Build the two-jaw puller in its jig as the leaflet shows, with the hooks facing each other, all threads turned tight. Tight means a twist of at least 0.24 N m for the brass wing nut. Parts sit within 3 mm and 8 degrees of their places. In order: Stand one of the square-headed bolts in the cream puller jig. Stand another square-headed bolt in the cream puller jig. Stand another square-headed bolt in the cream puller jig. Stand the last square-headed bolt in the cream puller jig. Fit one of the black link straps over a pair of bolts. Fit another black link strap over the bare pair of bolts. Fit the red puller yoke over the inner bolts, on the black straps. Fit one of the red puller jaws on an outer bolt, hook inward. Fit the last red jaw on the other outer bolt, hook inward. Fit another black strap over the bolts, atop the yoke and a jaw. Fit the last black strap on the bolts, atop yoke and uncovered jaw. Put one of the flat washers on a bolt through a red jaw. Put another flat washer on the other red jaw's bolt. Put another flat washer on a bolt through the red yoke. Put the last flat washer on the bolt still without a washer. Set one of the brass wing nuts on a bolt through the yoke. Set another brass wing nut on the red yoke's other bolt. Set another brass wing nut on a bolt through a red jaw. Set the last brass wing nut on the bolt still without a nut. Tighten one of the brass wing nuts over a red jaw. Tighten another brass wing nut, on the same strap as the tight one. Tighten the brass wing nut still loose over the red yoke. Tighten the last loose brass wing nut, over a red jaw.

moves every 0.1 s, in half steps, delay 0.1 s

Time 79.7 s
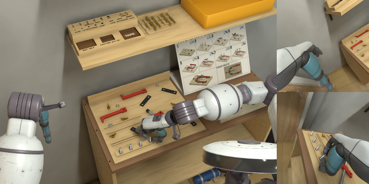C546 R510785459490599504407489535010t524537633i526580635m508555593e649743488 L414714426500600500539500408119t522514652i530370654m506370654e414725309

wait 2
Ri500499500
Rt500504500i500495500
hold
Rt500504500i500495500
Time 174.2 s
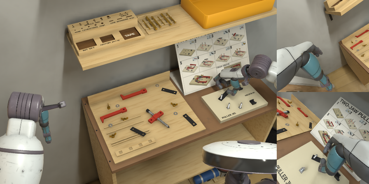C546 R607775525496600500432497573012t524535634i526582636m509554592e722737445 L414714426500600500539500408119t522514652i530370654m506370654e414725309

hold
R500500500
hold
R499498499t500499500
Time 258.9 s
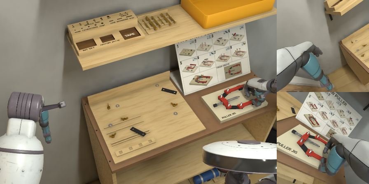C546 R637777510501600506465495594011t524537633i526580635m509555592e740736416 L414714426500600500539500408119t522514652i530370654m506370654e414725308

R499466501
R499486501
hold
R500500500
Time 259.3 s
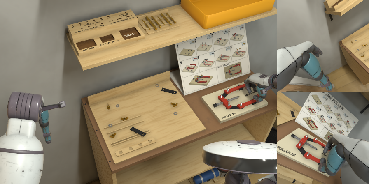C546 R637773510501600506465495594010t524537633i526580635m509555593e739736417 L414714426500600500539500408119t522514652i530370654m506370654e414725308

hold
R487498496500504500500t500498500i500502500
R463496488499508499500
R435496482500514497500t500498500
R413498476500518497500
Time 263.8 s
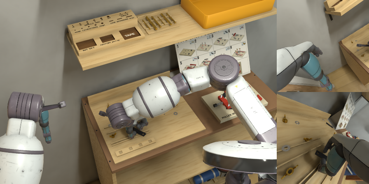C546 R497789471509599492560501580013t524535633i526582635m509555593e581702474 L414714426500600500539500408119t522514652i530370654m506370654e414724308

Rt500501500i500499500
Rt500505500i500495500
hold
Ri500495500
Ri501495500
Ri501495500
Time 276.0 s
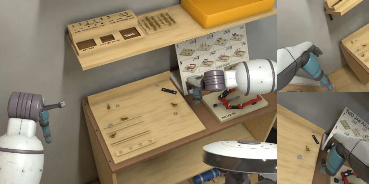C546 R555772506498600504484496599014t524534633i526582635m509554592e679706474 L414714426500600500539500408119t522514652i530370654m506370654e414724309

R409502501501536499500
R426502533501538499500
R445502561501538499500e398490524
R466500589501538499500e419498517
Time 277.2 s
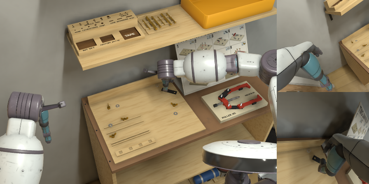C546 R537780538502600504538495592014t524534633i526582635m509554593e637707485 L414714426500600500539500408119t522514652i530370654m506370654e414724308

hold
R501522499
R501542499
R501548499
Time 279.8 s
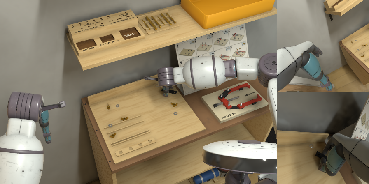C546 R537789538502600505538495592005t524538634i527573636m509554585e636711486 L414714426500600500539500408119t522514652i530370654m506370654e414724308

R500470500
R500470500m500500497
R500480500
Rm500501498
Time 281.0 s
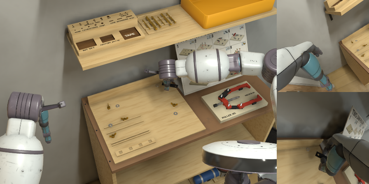C546 R538774530501600505535495593006t524538634i527573636m509556578e641703484 L414714426500600500539500408119t522514652i530370654m506370654e414725308

R516494398499490499500e531486492
R524500399497488500500e538488491
R540500406497488500500e551494489
R565500426497488500500e577496484
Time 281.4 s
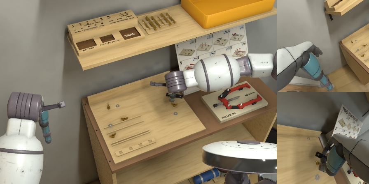C546 R545773506500600506526494596006t524538634i527573636m509556578e650701482 L413714426500600500539500408119t522514652i530370654m506370654e414725309

R587500449496488501500e598506478
R601498475496490501500e615510469
R608502493497490500500e622520462
R607502505497490500500e624528455
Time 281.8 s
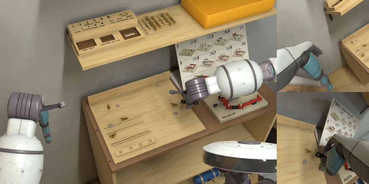C546 R567773502499600505518495598006t524538634i527573636m509556578e673703476 L414714426500600500539500408119t522514652i530370654m506370654e414725308

R606500506497490500500e624528447
R606500506497490500500e623546443
R607500505497490500500e620562437
R607500505499492501500
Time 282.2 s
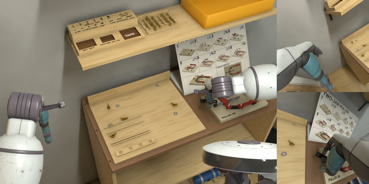C546 R590773503498600503511497599006t524538634i527573636m509556578e700713463 L414714426500600500539500408119t522514652i530370654m506370654e414724308

R606500506499492501500
R603498506500490500500
R598502506500492500500
R572514503500494500500
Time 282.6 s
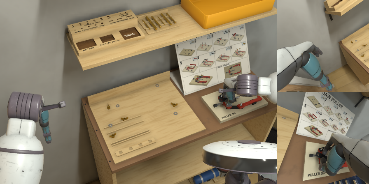C546 R611773504498600503505497600006t524538634i527573636m509556578e721724445 L414714426500600500539500408119t522514652i530370654m506370654e414725308

R542524501
R517518503
R503508503499500499500
hold
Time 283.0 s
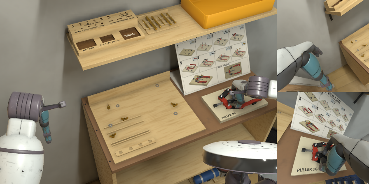C546 R615777505498600503503497600006t524538634i527573636m509556578e725728440 L414714426500600500539500408119t522514652i530370654m506370654e414725308

hold
R501506499
R500514500
R500516500
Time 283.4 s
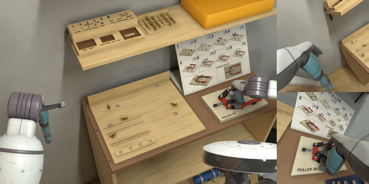C546 R615779505498600503503498600006t524538634i527573636m509556578e725728441 L414714426500600500539500408119t522514652i530370654m506370654e414725308

R500514500
R500508500
hold
hold
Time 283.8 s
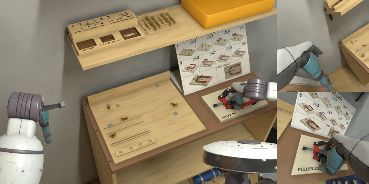C546 R615780505498600502503498600006t524538634i527573636m509556578e725728441 L414714426500600500539500408119t522514652i530370654m506370654e414725308

R500508500
R500514500
R500516500
R500512500
hold
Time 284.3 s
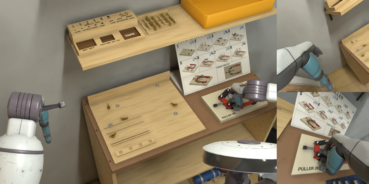C546 R615783505498600502503498600006t524538634i527573636m509556578e725729441 L414714426500600500539500408119t522514652i530370654m506370654e414725308

hold
R500500500
hold
Rt502509496i502492496
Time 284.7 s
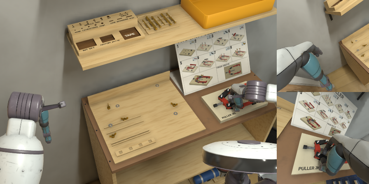C546 R615783505498600503503498600006t524538634i527573636m509556578e725729441 L414714426500600500539500408119t522514652i530370654m506370654e414725308

Rt501503499i501497499
Rt500499500i500501500
hold
Rt499498500i499502500
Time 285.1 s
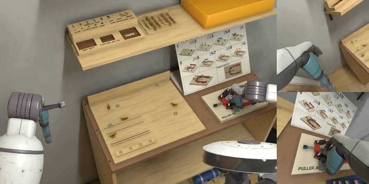C546 R615783505498600503503498600007t524538634i527574636m509556578e725729441 L414714426500600500539500408119t522514652i530370654m506370654e414725308

Rt500497500i499505500m500499504
Rt500495500i499507500m500499507
Rt500497500m500500507
Rt501500500m500500508
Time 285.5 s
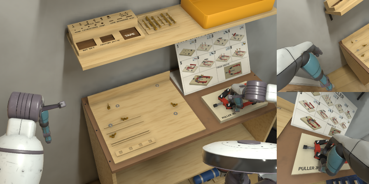C546 R615783505498600503503498600014t524533634i526580636m509555585e725729441 L414714426500600500539500408119t522514652i530370654m506370654e414725308

Ri500501499m500500507
R500498500m500499506
R500484500t500501500
R500468500
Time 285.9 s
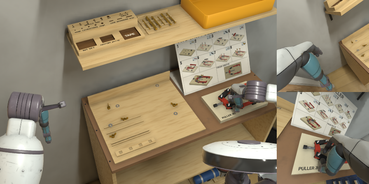C546 R615782505498600503503497600013t524535634i526581635m509554592e725729441 L414714426500600500539500408119t522514652i530370654m506370654e414725308

R500456500
R499452499
R499466499
hold
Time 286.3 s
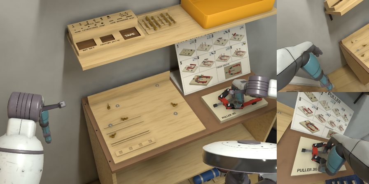C546 R615773504498600503504497600012t524535634i526581635m509554592e725727441 L414714426500600500539500408119t522514652i530370654m506370654e414724308

hold
hold
hold
R477498500500494500500t500498500i500502500
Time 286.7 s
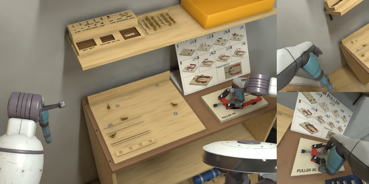C546 R614773504498600503503498600012t524535634i526581635m509554592e725727441 L414714426500600500539500408119t522514652i530370654m506370654e414725308

R452496499500488500500t500497500i500503500
R425496497500482500500
R411498497500476500500
R402500497499474499500e442470558
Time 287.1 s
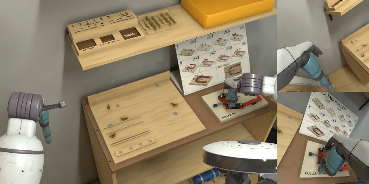C546 R598772504498600502488498599016t524533634i526584635m509554592e717724450 L414714426500600500539500408119t522514652i530370654m506370654e414724308

R402500497499474499500e438466557
R401500496500474500500
R402500494500476500500
R404500496499476501500e433480548
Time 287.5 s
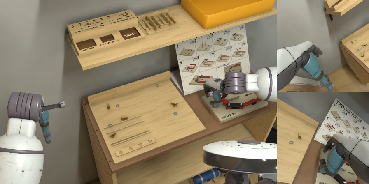C546 R576772503500600501470499595017t524532634i526584635m509554592e702718463 L414714426500600500539500408119t522514652i530370654m506370654e414724308

R402500497499474501500
R402500497500474500500
R404502496500474500500e429490541
R410508496500476503500e433490534
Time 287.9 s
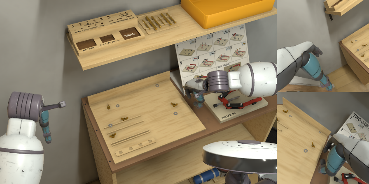C546 R555773502501600500452500588017t524532634i526584635m509554592e686714473 L414714426500600500539500408119t522514652i530370654m506370654e414725309

R424520496499480501500
R455534499500488500500
R484542498
R500528500
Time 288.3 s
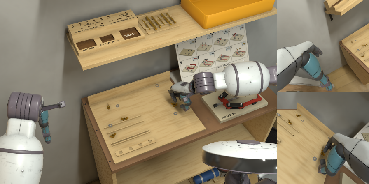C546 R547780501501600500445501584017t524532634i526584635m509554592e677716477 L414714426500600500539500408119t522514652i530370654m506370654e414724308

R503508500500500503500
hold
R500500500
hold
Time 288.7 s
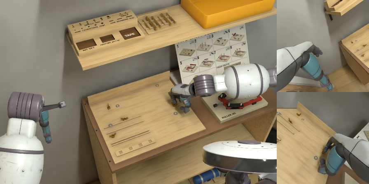C546 R547780501500600500445500584017t524532634i526584635m509554592e678717477 L414714426500600500539500408119t522514652i530370654m506370654e414724308

hold
hold
R501500501
hold
hold
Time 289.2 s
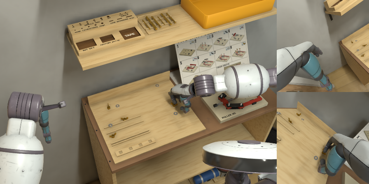C546 R547780502500600500445500584017t524532634i526584635m509554592e678717477 L414714426500600500539500408119t522514652i530370654m506370654e414724308

hold
R489520494
R482538490e480512511
R485546490e483514511
R492540494e491510506
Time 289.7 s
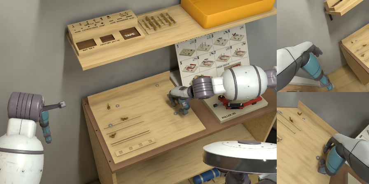C546 R544786500500600500445500584017t524532634i526584635m509554592e675719479 L414714426500600500539500408119t522514652i530370654m506370654e414725309

R497530497e493512504
R499520499e500514503
Re501510501
R501506499i499500501
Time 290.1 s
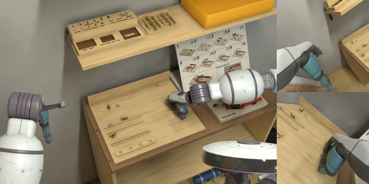C546 R544791500500600500445500584016t524532633i526584634m509554592e674721480 L414714426500600500539500408119t522514652i530370654m506370654e414725309

hold
hold
Rt500502500
Rt500505500i500496501
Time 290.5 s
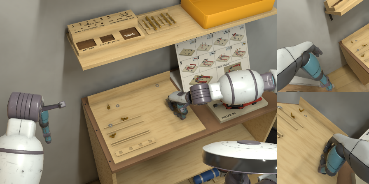C546 R544791500500600500445500584016t524533633i526584634m509554592e674721480 L414714426500600500539500408119t522514652i530370654m506370654e414725309

hold
hold
Ri500496501
Rt500501500i500496501
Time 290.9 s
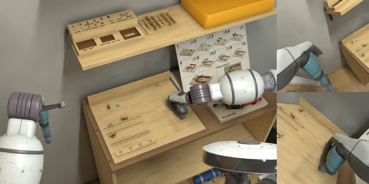C546 R544791500500600500445500584010t524537633i526580634m509554592e674721480 L414714426500600500539500408119t522514652i530370654m506370654e414725309

Rt500501500
Rt500502500i501496501
Rt500503500i500496501
Rt500504500i500496501
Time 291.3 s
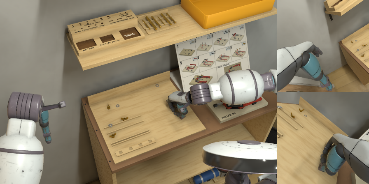C546 R544791500500600500445500584004t524540633i527574635m509554592e674721480 L414714426500600500539500408119t522514652i530370654m506370654e414725309

Rt500504500i500496501
Rt500499500i500501501
Rt500501499i500499500m500500499
Ri500499499m500500496
Rt500502499i500498500
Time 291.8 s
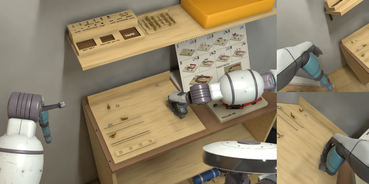C546 R544791500500600500445500584003t524540633i527573634m509554590e674721480 L414714426500600500539500408119t522514652i530370654m506370654e414725309

R500500500m500500496
R500492500m500500496
R500486500
R500480500
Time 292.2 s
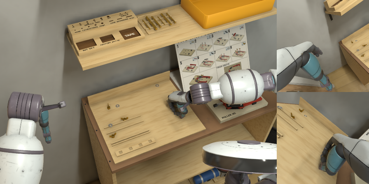C546 R544789500500600500445500584003t524540633i527573635m509555586e674721479 L414714426500600500539500408119t522514652i530370654m506370654e414725309

R500474500e501480496
R500470500
R500478500
hold
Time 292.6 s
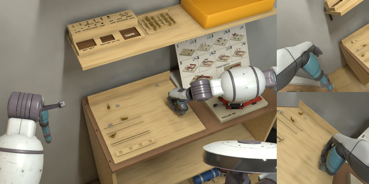C546 R544784500500600500445500584003t524540633i527573635m509554585e674718479 L414714426500600500539500408119t522514652i530370654m506370654e414724308

R500500500
hold
hold
hold
hold
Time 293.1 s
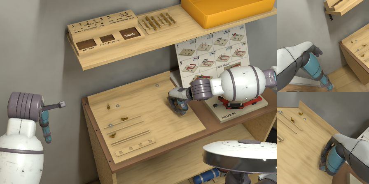C546 R544784500500600500445500584003t524540633i527573635m509554585e674718479 L414714426500600500539500408119t522514652i530370654m506370654e414724308

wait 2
R500476500
R503454500
R520448509500498500500
R542456518500496500500e544486477
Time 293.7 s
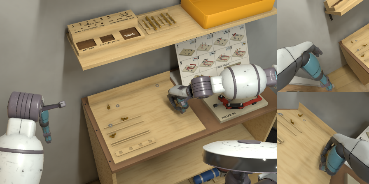C546 R546776500500600500445500583003t524540633i527573635m509554585e677715478 L414714426500600500539500408119t522514652i530370654m506370654e414724308

R565474529500496500500i500497499e564498468
R579492535500496500500e576514463
R586500540500494500500e577520459
R587500538499494501500e576518455
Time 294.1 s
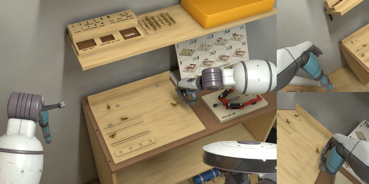C546 R559773506500600501442500582003t524540633i527573636m509554585e692717470 L414714426500600500539500408119t522514652i530370654m506370654e414725309

R584498538499494501500
R583500537500494500500
R584502538500494500500
R584502538499494499500e554516456
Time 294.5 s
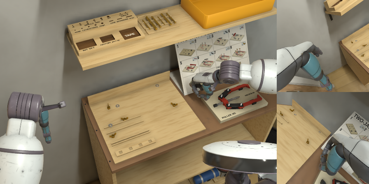C546 R577773514500600500438499579003t524540633i527573636m509554585e706722460 L414714426500600500539500408119t522514652i530370654m506370654e414725308

R586500537499494499500e552516456
R583498537500494500500e549516456
R584500538500494500500e545516457
R583502537500494500500e537516461
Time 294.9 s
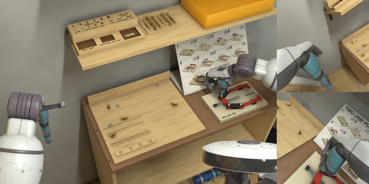C546 R596773523500600500435500576003t524540633i527573636m509554585e717725450 L414714426500600500539500408119t522514652i530370654m506370654e414724308

R576502535500496500500e532516467
R565502529500496500500e524514474
R544514519e514506480
R524526510e509508492
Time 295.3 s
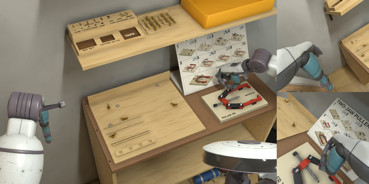C546 R612774530499600500432499573003t524540633i527573636m509554585e722728444 L414714426500600500539500408119t522514652i530370654m506370654e414724308

R507518504
R503508500500500497500
hold
hold
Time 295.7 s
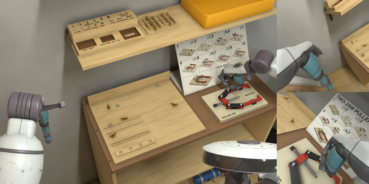C546 R613777530500600500432500573003t524540633i527573636m509554585e723729444 L414714426500600500539500408119t522514652i530370654m506370654e414725309

R501508501
R504516501
R504518501
R503516500
